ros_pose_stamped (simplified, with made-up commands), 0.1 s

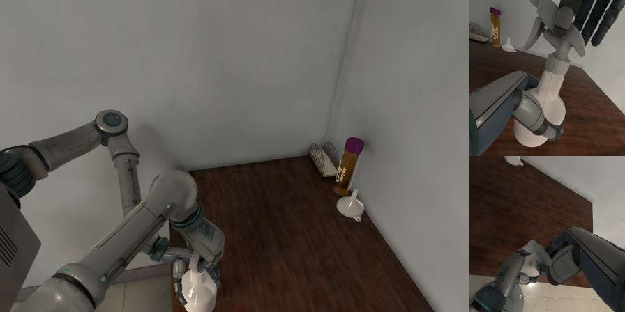R 532 32 245, -35 11 -93, 90 -23 -36, 14, tips 17 32 121, 23 61 123, 4 61 122, -12 57 119, -28 59 108. L 527 10 113, 32 -76 -57, -93 -38 -1, 76, tips 15 -1 122, 21 -92 122, 4 -93 123, -12 -94 120, -28 -89 104. Camera 583 -388 868, 6 78 -63, 100 -8 -1
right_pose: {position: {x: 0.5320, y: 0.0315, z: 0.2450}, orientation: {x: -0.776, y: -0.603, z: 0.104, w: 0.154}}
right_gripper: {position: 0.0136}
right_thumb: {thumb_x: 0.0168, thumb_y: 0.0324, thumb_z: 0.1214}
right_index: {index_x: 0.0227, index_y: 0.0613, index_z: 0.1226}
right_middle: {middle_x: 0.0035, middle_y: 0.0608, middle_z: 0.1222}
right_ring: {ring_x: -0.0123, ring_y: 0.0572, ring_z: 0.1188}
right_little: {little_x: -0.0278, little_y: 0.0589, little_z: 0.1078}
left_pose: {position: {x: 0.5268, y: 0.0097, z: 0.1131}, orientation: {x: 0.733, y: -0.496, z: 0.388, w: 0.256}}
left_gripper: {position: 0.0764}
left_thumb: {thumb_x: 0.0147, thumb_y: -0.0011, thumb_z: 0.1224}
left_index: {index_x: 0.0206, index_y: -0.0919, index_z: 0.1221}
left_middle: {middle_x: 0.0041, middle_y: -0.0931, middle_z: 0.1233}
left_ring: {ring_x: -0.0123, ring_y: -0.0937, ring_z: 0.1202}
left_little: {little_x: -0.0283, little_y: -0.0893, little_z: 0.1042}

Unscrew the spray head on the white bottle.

right_pose: {position: {x: 0.5271, y: 0.0336, z: 0.2460}, orientation: {x: -0.661, y: -0.728, z: 0.114, w: 0.144}}
right_gripper: {position: 0.0000}
right_thumb: {thumb_x: 0.0165, thumb_y: 0.0695, thumb_z: 0.0994}
right_index: {index_x: 0.0196, index_y: 0.0365, index_z: 0.1132}
right_middle: {middle_x: 0.0045, middle_y: 0.0508, middle_z: 0.1186}
right_ring: {ring_x: -0.0117, ring_y: 0.0515, ring_z: 0.1168}
right_little: {little_x: -0.0277, little_y: 0.0588, little_z: 0.1078}
left_pose: {position: {x: 0.5260, y: 0.0082, z: 0.1119}, orientation: {x: 0.733, y: -0.498, z: 0.386, w: 0.254}}
left_gripper: {position: 0.0617}
left_thumb: {thumb_x: 0.0076, thumb_y: -0.0431, thumb_z: 0.1145}
left_index: {index_x: 0.0176, index_y: -0.0736, index_z: 0.1233}
left_middle: {middle_x: 0.0064, middle_y: -0.0699, middle_z: 0.1211}
left_ring: {ring_x: -0.0106, ring_y: -0.0842, ring_z: 0.1210}
left_little: {little_x: -0.0264, little_y: -0.0871, little_z: 0.1053}
